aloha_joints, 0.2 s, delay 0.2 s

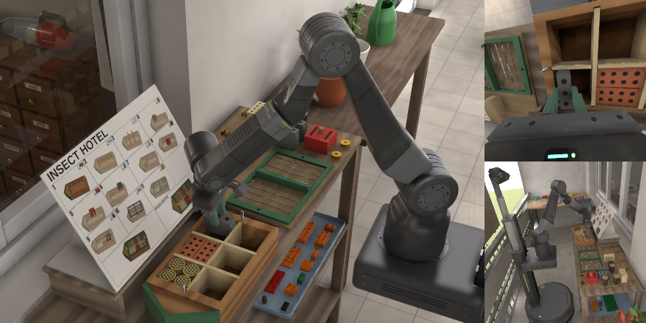R joints -34 41 91 -13 57 44, 502 170 943, -1 -24 -97, 3 97 -24, 24. Torso joints 492. Base. Camera -94 1282 1995, 35 -74 -58, -90 -43 0
[-0.592, 0.723, 1.580, -0.233, 0.993, 0.764, 0.22, 0.492, 0.000, 0.000, 0.000]

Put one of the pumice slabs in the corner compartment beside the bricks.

[-0.593, 0.772, 1.597, -0.244, 0.929, 0.782, 0.18, 0.492, 0.000, 0.000, 0.000]
